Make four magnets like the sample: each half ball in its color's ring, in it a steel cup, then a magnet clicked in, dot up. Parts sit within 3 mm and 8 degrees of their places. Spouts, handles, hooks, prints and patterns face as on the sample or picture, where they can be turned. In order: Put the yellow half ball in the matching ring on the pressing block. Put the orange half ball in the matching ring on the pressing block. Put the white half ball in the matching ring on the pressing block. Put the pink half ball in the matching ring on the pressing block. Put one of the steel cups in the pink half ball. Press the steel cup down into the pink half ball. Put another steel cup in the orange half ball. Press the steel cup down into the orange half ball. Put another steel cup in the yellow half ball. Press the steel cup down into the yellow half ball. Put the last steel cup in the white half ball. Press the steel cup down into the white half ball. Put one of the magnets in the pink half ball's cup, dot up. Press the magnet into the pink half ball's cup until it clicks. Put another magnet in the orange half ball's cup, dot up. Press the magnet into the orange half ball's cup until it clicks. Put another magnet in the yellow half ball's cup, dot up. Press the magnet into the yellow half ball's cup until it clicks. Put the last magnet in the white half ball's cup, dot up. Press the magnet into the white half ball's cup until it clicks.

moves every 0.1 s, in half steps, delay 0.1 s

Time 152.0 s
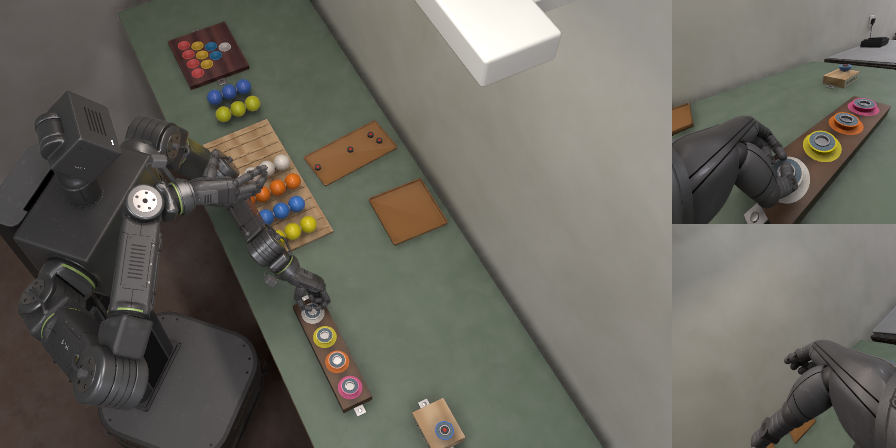C559 R448788457535528590593505463081t513490603i518589604m503590605r489590602l476588586e401794355 L475922444505584446400500491002t515471590i515450591m505464561r492466554l482467549e412899531

L507432589i499494500r500500501
L515460618
L518484637t500501500
L518494645e473402632
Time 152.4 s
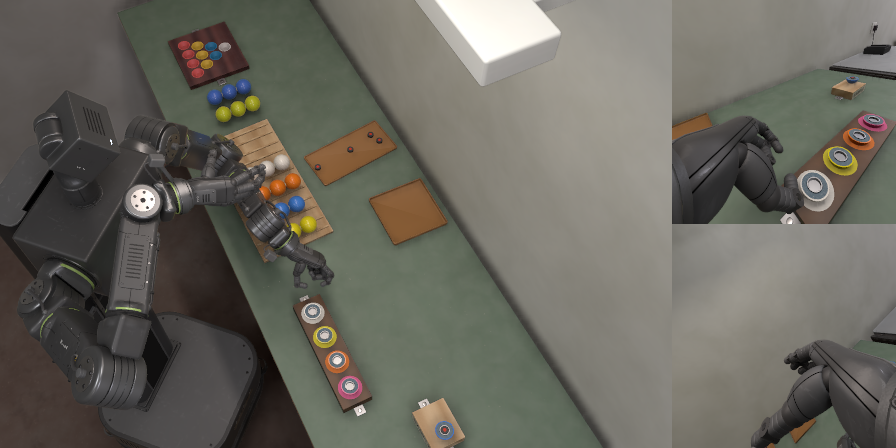C559 R447788457535528590593504463081t513490603i518589604m503590605r489590602l476588586e401794355 L476910456505584446400500491018t514482591i514439591m505464562r492466555l482467550e414893542

L518498647500498500500
L517498646500494500500
L516498641500482500500
L516498637502468499500
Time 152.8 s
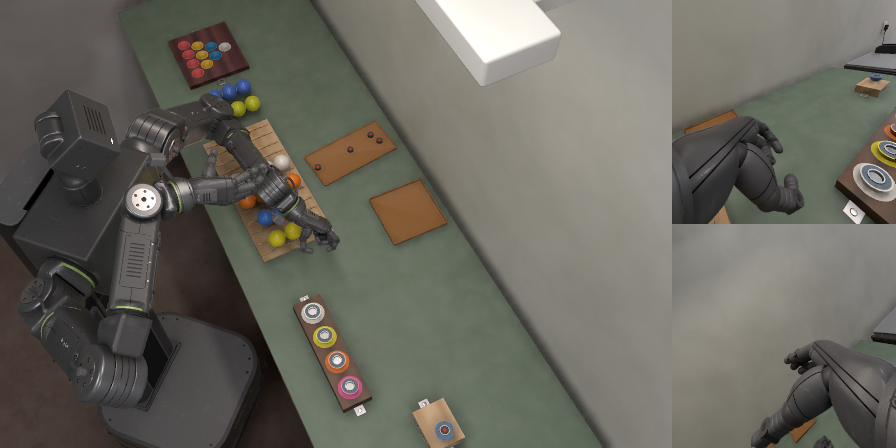C559 R447788457535528590593504463081t513490603i518589604m503590605r489590602l476588586e401794355 L479910480505584445401499490019t514482591i514439592m505464562r492466555l482467550e408876562

L513500629502456499500
L511500623502450499500
L510502614502448499500
L508502608502448499500e439518493
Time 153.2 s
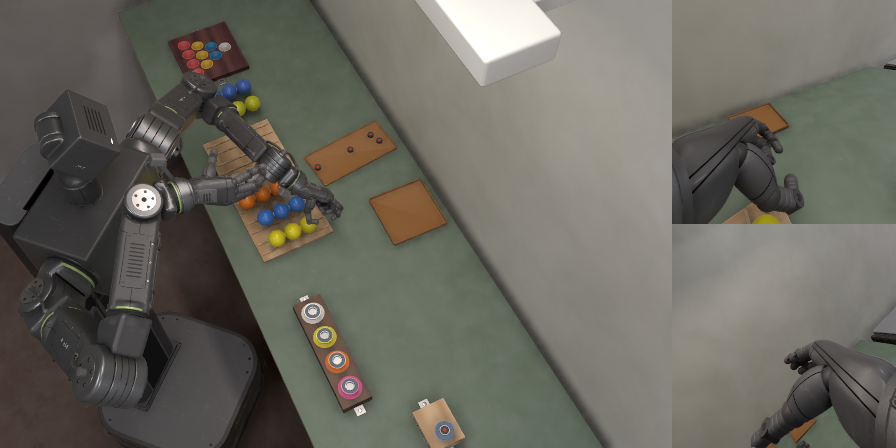C559 R447788457535528590593504463081t513490603i518589604m503590605r489590602l476588586e401794355 L482910501515584447404499471019t514482591i514439592m505464562r492466555l482467550e398869569

L508502604503446501500e449522489
L507502599501446502500e457526483
L507502596500446500500e464530479
L507502592500446500500e470532477
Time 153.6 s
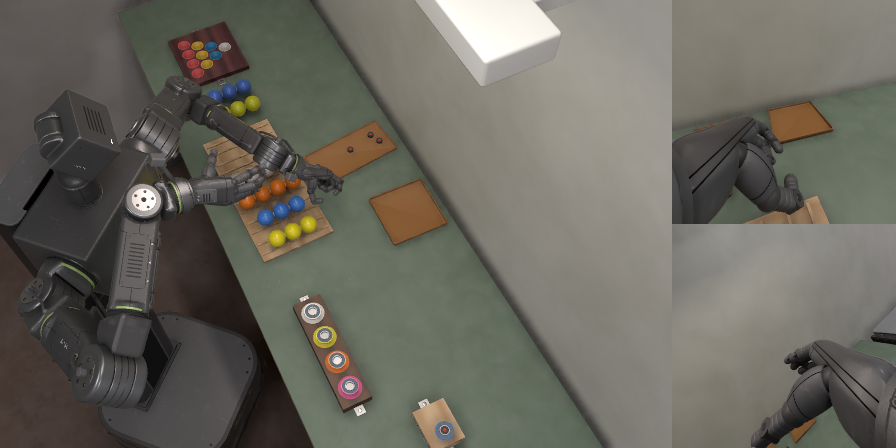C559 R447788457535528590593504463081t513490603i518589604m503590605r489590602l476588586e401794355 L484910518529584454416499446019t514482591i514439592m505464562r492466555l482467550e389871568

L507502592502446499500e479532476
L507502589502446499500e486530476
L509502591500446500500
L509504591500446500500
